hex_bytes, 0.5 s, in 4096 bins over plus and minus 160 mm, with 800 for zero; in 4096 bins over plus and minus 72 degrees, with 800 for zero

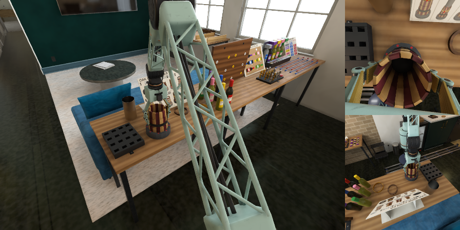R -101 703 915, 0 100 0, 88 0 48, 132. Base. Camera 810, 0 59 80, 100 0 0

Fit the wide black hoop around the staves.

7F97FB8698008008004E3800800800
